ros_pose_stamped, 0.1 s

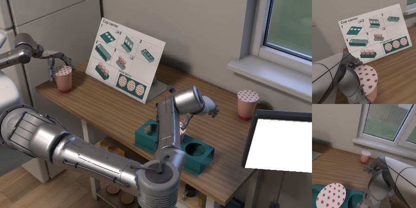R 634 -362 210, 9 33 -94, 99 -11 5, 104, tips 8 -12 132, 25 110 136, 7 115 134, -11 116 130. L 546 393 100, 9 -34 -94, -99 -12 -5, 104, tips 8 13 132, 25 -112 135, 6 -109 135, -11 -107 131. Base. Camera -255 -1077 1108, 56 58 -59, 72 -70 0
right_pose: {position: {x: 0.6336, y: -0.3622, z: 0.2100}, orientation: {x: -0.731, y: -0.660, z: -0.145, w: 0.095}}
right_gripper: {position: 0.1037}
right_thumb: {thumb_x: 0.0085, thumb_y: -0.0121, thumb_z: 0.1322}
right_index: {index_x: 0.0249, index_y: 0.1101, index_z: 0.1355}
right_middle: {middle_x: 0.0066, middle_y: 0.1149, middle_z: 0.1343}
right_ring: {ring_x: -0.0114, ring_y: 0.1157, ring_z: 0.1303}
left_pose: {position: {x: 0.5462, y: 0.3931, z: 0.0999}, orientation: {x: 0.734, y: -0.656, z: 0.147, w: 0.098}}
left_gripper: {position: 0.1037}
left_thumb: {thumb_x: 0.0083, thumb_y: 0.0132, thumb_z: 0.1318}
left_index: {index_x: 0.0252, index_y: -0.1116, index_z: 0.1349}
left_middle: {middle_x: 0.0062, middle_y: -0.1085, middle_z: 0.1352}
left_ring: {ring_x: -0.0114, ring_y: -0.1071, ring_z: 0.1313}
base: {forward: 0.0000, left: 0.0000, turn_left: 0.000}

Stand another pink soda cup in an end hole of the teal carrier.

right_pose: {position: {x: 0.6334, y: -0.3621, z: 0.2099}, orientation: {x: -0.731, y: -0.660, z: -0.145, w: 0.095}}
right_thumb: {thumb_x: 0.0089, thumb_y: -0.0122, thumb_z: 0.1322}
right_index: {index_x: 0.0254, index_y: 0.1146, index_z: 0.1333}
right_middle: {middle_x: 0.0066, middle_y: 0.1155, middle_z: 0.1336}
right_ring: {ring_x: -0.0113, ring_y: 0.1151, ring_z: 0.1298}
left_pose: {position: {x: 0.5458, y: 0.3931, z: 0.1002}, orientation: {x: 0.734, y: -0.656, z: 0.148, w: 0.098}}
left_gripper: {position: 0.1001}
left_thumb: {thumb_x: 0.0094, thumb_y: 0.0074, thumb_z: 0.1333}
left_index: {index_x: 0.0251, index_y: -0.1129, index_z: 0.1345}
left_middle: {middle_x: 0.0062, middle_y: -0.1035, middle_z: 0.1353}
left_ring: {ring_x: -0.0115, ring_y: -0.1020, ring_z: 0.1313}
base: {forward: -0.0001, left: 0.0000, turn_left: 0.000}
